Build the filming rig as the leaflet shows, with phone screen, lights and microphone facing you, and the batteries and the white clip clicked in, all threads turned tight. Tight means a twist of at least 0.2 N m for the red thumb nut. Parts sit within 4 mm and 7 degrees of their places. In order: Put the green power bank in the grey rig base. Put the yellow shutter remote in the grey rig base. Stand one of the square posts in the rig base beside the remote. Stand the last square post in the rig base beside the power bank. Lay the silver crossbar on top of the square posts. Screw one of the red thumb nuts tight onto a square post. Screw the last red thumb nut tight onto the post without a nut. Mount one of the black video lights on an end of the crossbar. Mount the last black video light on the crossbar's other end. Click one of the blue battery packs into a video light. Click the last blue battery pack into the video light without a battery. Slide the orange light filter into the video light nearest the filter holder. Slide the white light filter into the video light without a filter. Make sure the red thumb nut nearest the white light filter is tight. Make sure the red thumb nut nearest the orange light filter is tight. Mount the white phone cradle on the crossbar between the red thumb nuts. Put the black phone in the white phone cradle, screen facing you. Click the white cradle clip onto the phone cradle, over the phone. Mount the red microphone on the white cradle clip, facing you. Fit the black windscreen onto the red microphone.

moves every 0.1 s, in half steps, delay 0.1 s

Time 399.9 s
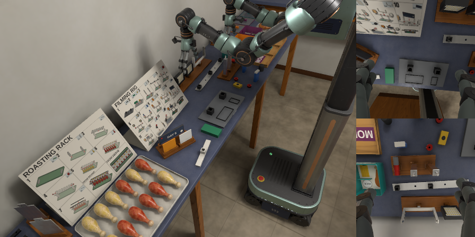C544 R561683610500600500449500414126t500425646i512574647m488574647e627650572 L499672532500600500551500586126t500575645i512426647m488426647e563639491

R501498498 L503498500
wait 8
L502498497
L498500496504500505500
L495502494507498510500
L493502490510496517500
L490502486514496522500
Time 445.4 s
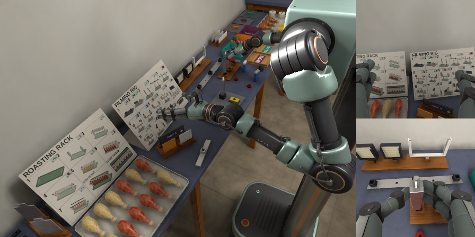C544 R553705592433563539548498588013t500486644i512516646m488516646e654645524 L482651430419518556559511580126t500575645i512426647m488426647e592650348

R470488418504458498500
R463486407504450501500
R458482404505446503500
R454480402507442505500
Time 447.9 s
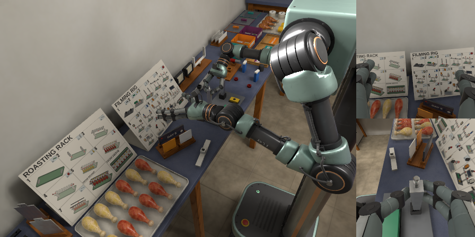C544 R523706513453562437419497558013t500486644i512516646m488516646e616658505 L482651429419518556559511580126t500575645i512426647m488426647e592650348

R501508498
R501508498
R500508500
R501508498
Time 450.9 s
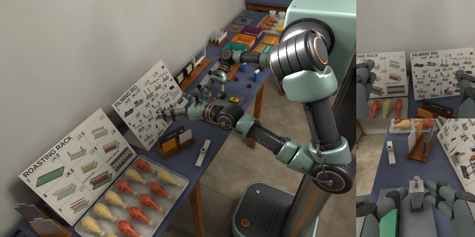C544 R523715512452562438419497559027t500478645i512522646m488522647e614658505 L482651429419518556559511580126t500575645i512426647m488426647e592650348

R500496500
R502480501501500498500t500499500i500501500
R505464503502500497500t500496500i500504500m500504500
R512460518511498491500
R516464529518498486500
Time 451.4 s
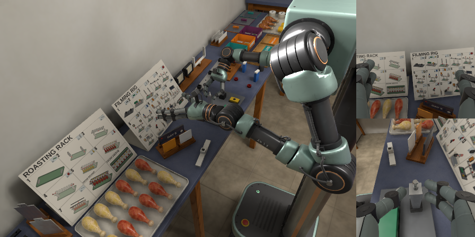C544 R524710513454564439419498559032t500475645i512524646m488524647e616658506 L482651429419518556559511580126t500575645i512426647m488426647e592650348

R511478523514498488500
hold
hold
hold
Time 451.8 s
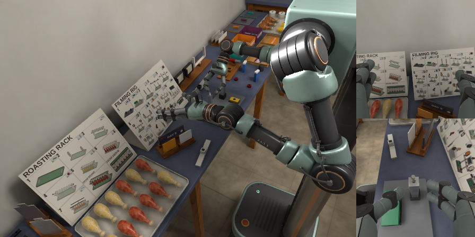C544 R525707518459572444418498558036t500473645i512526646m488526647e615658507 L482651429419518556559511580126t500575645i512426647m488426647e592650348

hold
hold
R504500498
hold
hold
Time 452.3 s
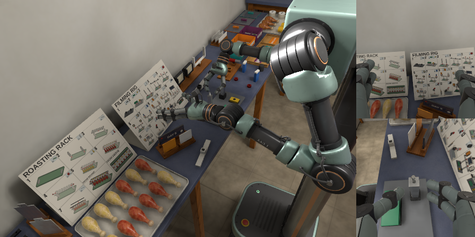C544 R526707517459572444418498558036t500473645i512526646m488526647e616658507 L482651429419518556559511580126t500575645i512426647m488426647e592650348

hold
B502498500
B507491500
B514481500
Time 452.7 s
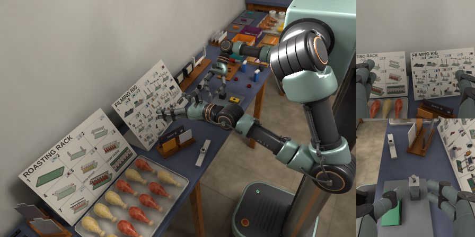C544 R525707518459572444418498558036t500473645i512526646m488526647e615658508 L482650430419518556559511580126t500575645i512426647m488426647e592650350

B521470500
B528462500
B534455500
B537451500
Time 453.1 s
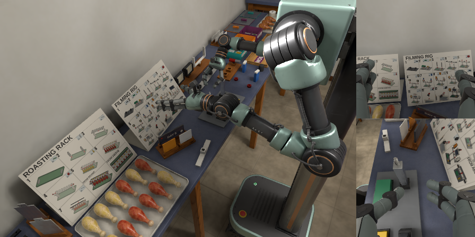C544 R524707538459572444418498558036t500473645i512526646m488526647e614658528 L480650449419518556559511580126t500575645i512426647m488426647e590650369

B537449500
B538448500
B537450501
B534454501
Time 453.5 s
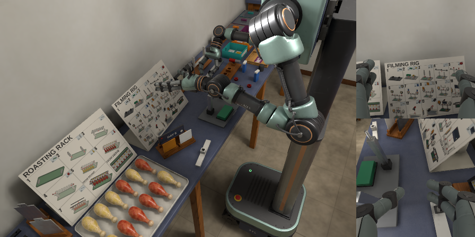C544 R520707565459572443418498558036t500473645i512526646m488526647e611658554 L477651477419518556559511580126t500575645i512426647m488426647e587650396

B530459500
B525466500
B518476500
B510486500
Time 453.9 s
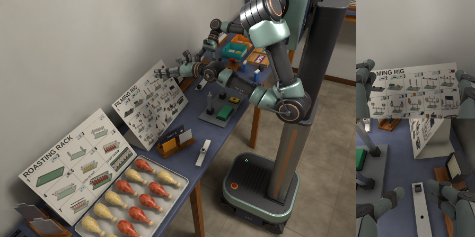C544 R519708585459571443418499557036t500473645i512526646m488526647e609658573 L475651497419518556558511580126t500575645i512426647m488426647e586650415

hold
hold
hold
hold
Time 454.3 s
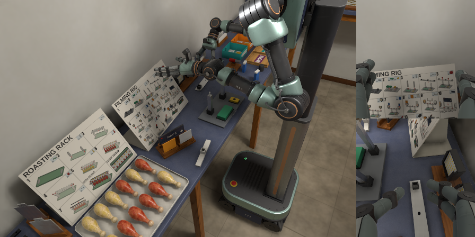C544 R519707584459572444418498557036t500473645i512526646m488526647e609658574 L476650496419518556559511580126t500575645i512426647m488426647e585649416

hold
hold
hold
hold
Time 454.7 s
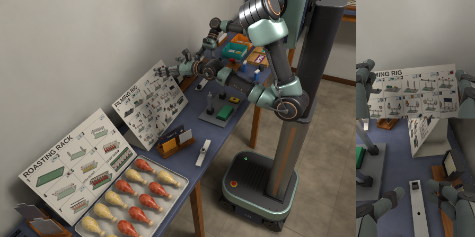C544 R518707586459571443418499558036t500473645i512526646m488526647e609658574 L475651498419518556559511580126t500575645i512426647m488426647e585650416

hold
hold
R510512514501500498500
R517528534502498497500
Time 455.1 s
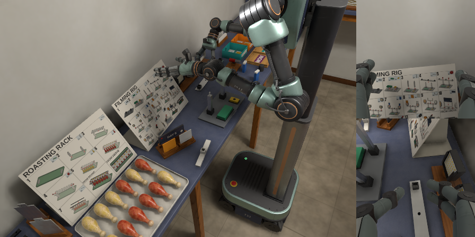C544 R519708586459572444418499557036t500473645i512526646m488526647e609657575 L475651497419518556559511580126t500575645i512426647m488426647e585650416

R524540549507496493500
R528546554514494488500
R533552558522492483500
R532554555529492484500
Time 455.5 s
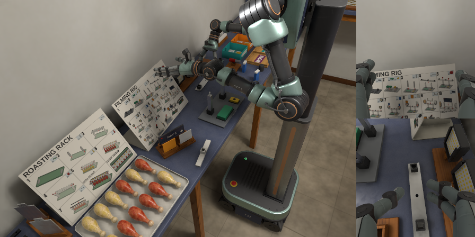C544 R525719598468580449416501554036t500473645i512526646m488526647e606655581 L475651497419518556559511580126t500575645i512426647m488426647e585650416

R529550545526494487500
R523544536520496489500
R518538530514496490500
R512528521510496493500
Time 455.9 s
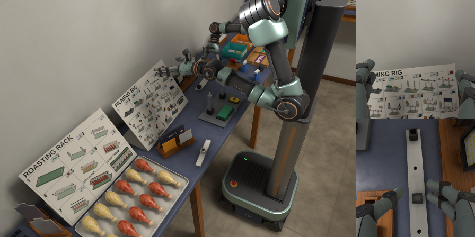C544 R530729607477589461414500550036t500473645i512526646m488526647e603654582 L475651497419518556559511580126t500575645i512426647m488426647e585650416

R507514510507498497500
hold
hold
hold
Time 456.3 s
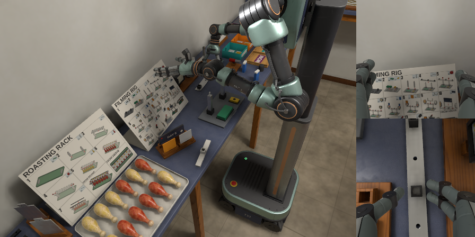C544 R531731608479590463413500549036t500473645i512526646m488526647e603654582 L475651497419518556559511580126t500575645i512426647m488426647e585650416

R502510501501500498500
R500522503
R499530502
R500530500t500504500i500496500m500496500
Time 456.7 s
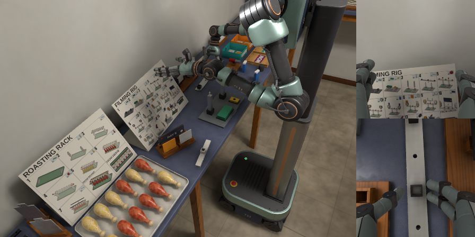C544 R531736609479591463413500549036t500473645i512526646m488526647e600653583 L475651497419518556559511580126t500575645i512426647m488426647e585650416

R501522498t500511500i500489500m500488500
R501512498t500508498i500494499m500493499
R501504498t500501500i500499500m500498500
Rt500501500i500498500m500498500
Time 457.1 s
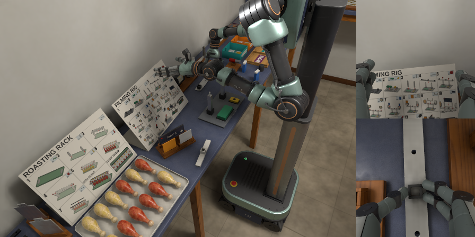C544 R531739609479591463413500549022t500480645i512519646m488519646e598652583 L475651497419518556559511580126t500575645i512426647m488426647e585650416

Rt500515495i500489497m500488496
Rt500528486i500478491m500478491
Rt500531483i500476489m500475489
Rt500524488i500481492m500481492
Rt500526486i500480491m500479491
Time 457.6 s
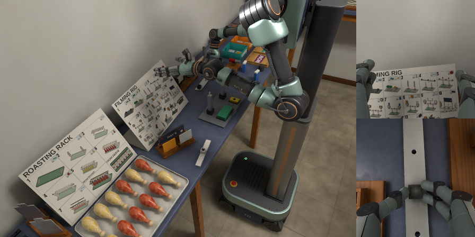C544 R531739609479591464413500549016t500483644i512516645m488516646e598652583 L475651497419518556559511580126t500575645i512426647m488426647e585650416

Rt500523489i500483493m500482493
R501500498
hold
Rt500524488i500481492m500480492
Rt500528485i500478490m500478490
R501498498t500532481i500475488m500474488
R501484498
R501466498t500530483i500476489m500476489
R499442494500502500500t500524488i500480492m500480492
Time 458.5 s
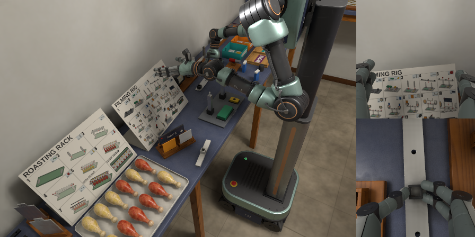C544 R531738609479591464413500550016t500483644i512516645m488516646e600653583 L475651497419518556559511580126t500575645i512426647m488426647e585650416

R498424489t500523489i500482493
R495410479t500523488i500483492m500476489
R492402470t500526486i500480490m500473487
R489402460498500499500t500529483i500477489m500470485
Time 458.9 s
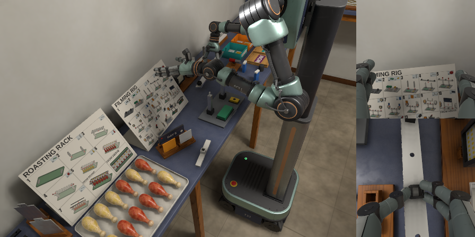C544 R530721606479591464414500550014t500485643i512514645m488517646e607656580 L475650497419518556559511580126t500575645i512426647m488426647e585650416

R484404457
R480406452498500499500t500530483
R478414448498502499500i500476488m500469484
R474430450500506500500
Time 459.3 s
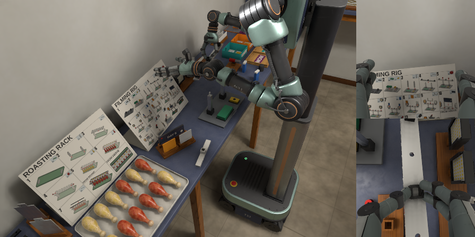C544 R527702596480591464414501551013t500485643i512514645m488518646e605657575 L475651497419518556558511580126t500575645i512426647m488426647e585650416

R475450455500506500500
R485474472500504500500
R496490492
hold
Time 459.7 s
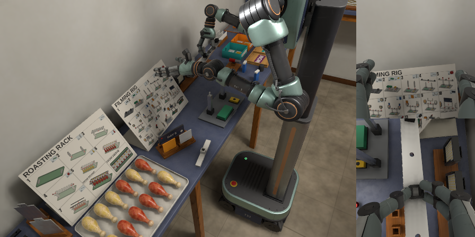C544 R522693589479591465416501554013t500485643i512514645m488517646e602658570 L475651497419518556558511580126t500575645i512426647m488426647e585650416

hold
R503498500499500502500
hold
B498502500
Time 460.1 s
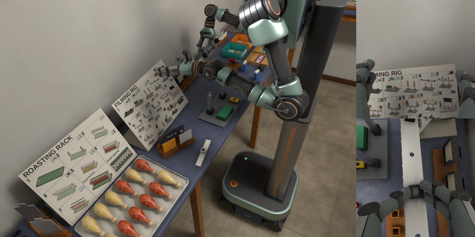C544 R522694589478591464416501554013t500485643i512514645m488517646e602658570 L475651497419518556559511580126t500575645i512426647m488426647e585650416

B492509500
B483519500
B474529500
B467537500
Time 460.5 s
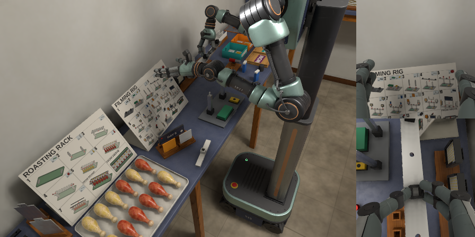C544 R523694584478591464416501554013t500485643i512514645m488517646e604658561 L476651492419519556558512580126t500575645i512426647m488426647e587649407

Rt500529484 B461543500
B459546500
B458547500
B460545500
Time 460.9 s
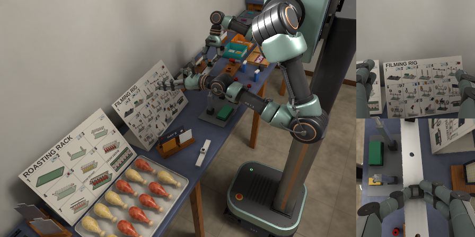C544 R529693557478591465416501554013t500485643i512514645m488517646e609658535 L482650465419518556559511580126t500575645i512426647m488426647e592650381

B463541500
B468535500
B474528500
B483519500
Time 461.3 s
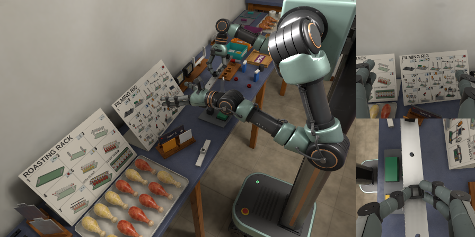C544 R533693534478591465416501554013t500485643i512514645m488517646e613658515 L486651442419518556559511580126t500575645i512426647m488426647e596650360

B491510500
Rm500468483
hold
hold
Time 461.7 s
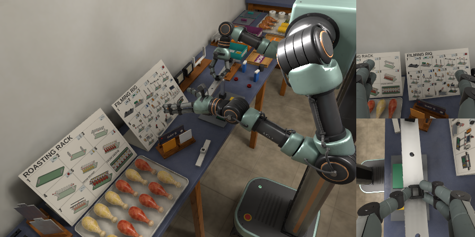C544 R534693529478591465416501554013t500485643i512514645m488517646e614658512 L487650437419518556559511580126t500575645i512426647m488426647e597650357

hold
hold
hold
hold
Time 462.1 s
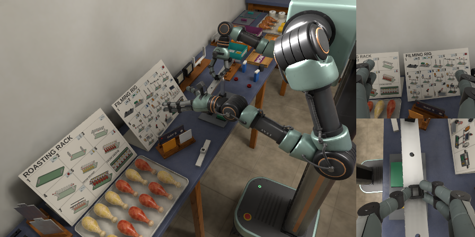C544 R534693530478591464416501554013t500485643i512514645m488517646e614658511 L487651438419518556559511580126t500575645i512426647m488426647e597650357

hold
hold
R496508495500502500500
R495516487502504501500t500528485m500468482
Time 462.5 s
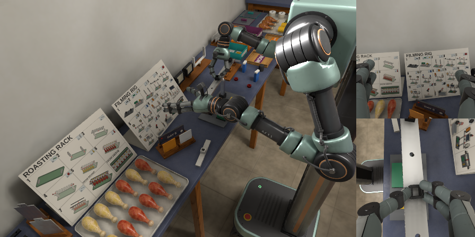C544 R534694530478591464416501554013t500485643i512514645m488517646e614658511 L487651438419518556559511580126t500575645i512426647m488426647e597650357

R498512486
hold
hold
hold
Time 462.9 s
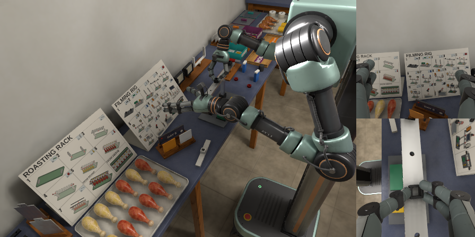C544 R533696528477591465417500555013t500485643i512514645m488517646e614658509 L487651438419518556559511580126t500575645i512426647m488426647e597650357

hold
hold
R503496500
R502496501
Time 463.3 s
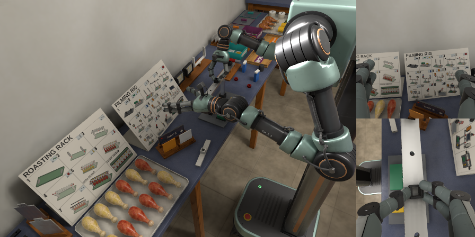C544 R533696528477591465417500555013t500485643i512514645m488517646e614658509 L487651438419518556559511580126t500575645i512426647m488426647e597650357

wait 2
R503498500
hold
R502500497504502505500
R503502495507502515500
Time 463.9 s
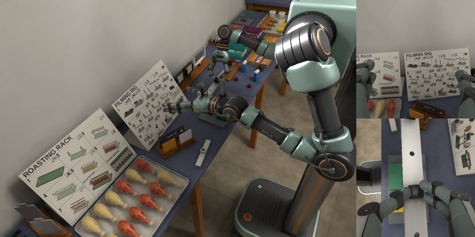C544 R533697529476591466417499556013t500485643i512514645m488517646e614658509 L487651438419518556559511580126t500575645i512426647m488426647e597650357

R505504493506502516500
R503506495503502510500
R501508498
R500498500
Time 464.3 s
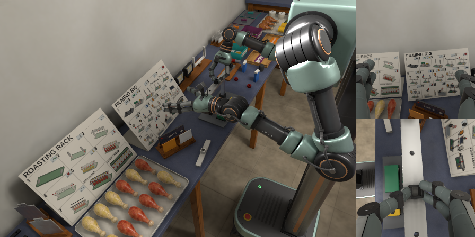C544 R533698528468589469418490557013t500485643i512514645m488517646e619660507 L488650438419518556559511580126t500575645i512426647m488426647e597650357

hold
R501498498
hold
hold
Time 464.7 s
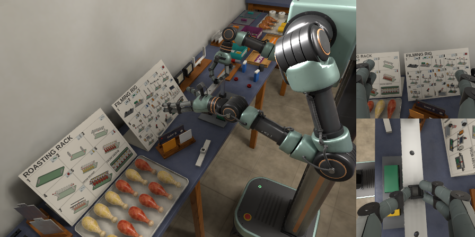C544 R533698528468589469418491557014t500485644i512514645m488517646e619660507 L487651438419518556559511580126t500575645i512426647m488426647e597650357

hold
R501490498
R501486498
R500488500
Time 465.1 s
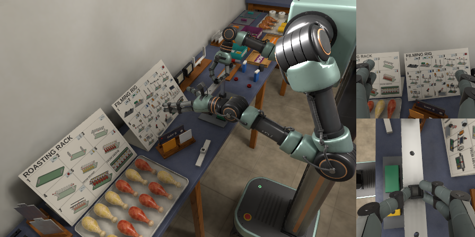C544 R533697528468590469418491557013t500485644i512514645m488517646e619660507 L487651438419518556559511580126t500575645i512426647m488426647e597650357

hold
hold
R504494498
Rt500528485m500468481
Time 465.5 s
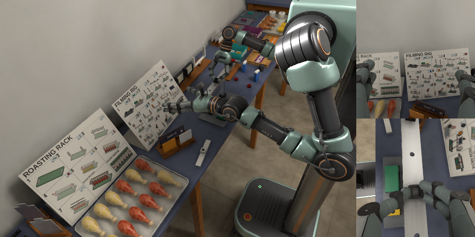C544 R533696528468590469418491557013t500485644i512514645m488517646e619660507 L487651438419518556559511580126t500575645i512426647m488426647e597650357

R503496500500500503500
R503498500500498507500
R504500498499498512500
R504502498
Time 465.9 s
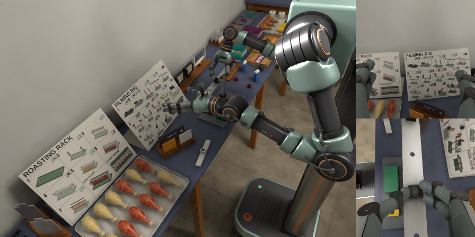C544 R533696528465588468418487556014t500484644i512514645m488517646e621660507 L487651438419518556559511580126t500575645i512426647m488426647e597650357

R504506498499500504500
R501508498
R501508498
R501506498
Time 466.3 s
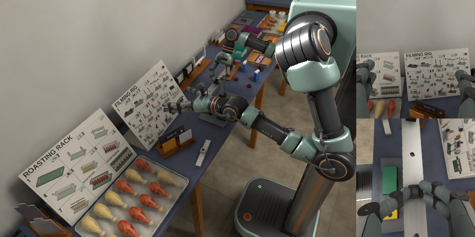C544 R533698528463587468418486556013t500484644i512514645m488516646e623660507 L487651438419518556559511580126t500575645i512426647m488426647e597650357

R503506500
R503508500
R503508500
R504506498
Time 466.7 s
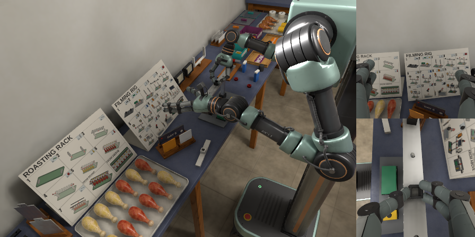C544 R533701528463587468418486556014t500484644i512514645m488516645e623660507 L487651438419518556559511580126t500575645i512426647m488426647e597650357

R504506498
R503508500
R501508498
hold
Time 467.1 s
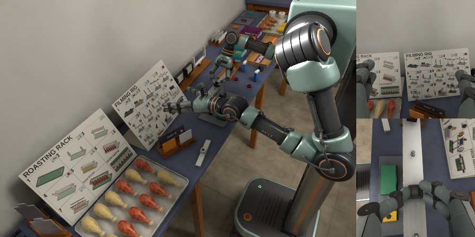C544 R533703528463587468418486556014t500484644i512514645m488516645e623660506 L487651438419518556559511580126t500575645i512426647m488426647e597650357

R503496500
R503496500
hold
hold
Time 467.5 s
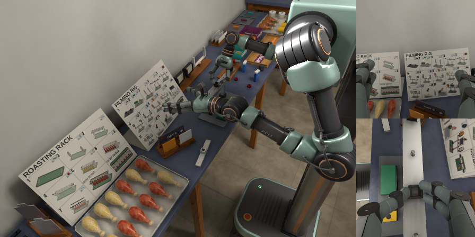C544 R533703528463587468418486556014t500484644i512513645m488516645e623660506 L487651438419518556559511580126t500575645i512426647m488426647e597650357

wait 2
R502498497t500524488i500482491m500474487
Rt500510496i500493497m500490496
R503498500t500499500i500501500m500501500
Rt500498500i500502500m500502500
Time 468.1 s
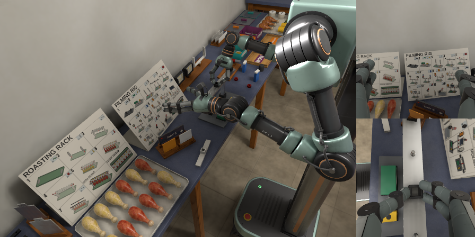C544 R533703527463587468418486556015t500483644i512514645m488517646e623660506 L487651438419518556559511580126t500575645i512426647m488426647e597650357

Rt500497500i500504500m500502500
Rt500496500i500505501m500503500
Rt500495500i500508501m500504500
Rt500496501
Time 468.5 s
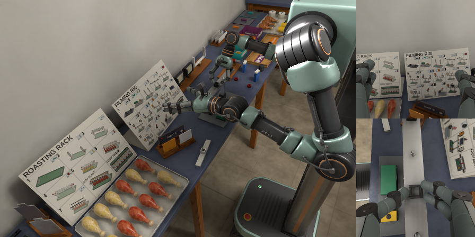C544 R533703528463587468418486556023t500479644i512518646m488520646e623660506 L487651438419518556559511580126t500575645i512426647m488426647e597650357

hold
Rt500498501
Ri500501500
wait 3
R503496500
R504484498
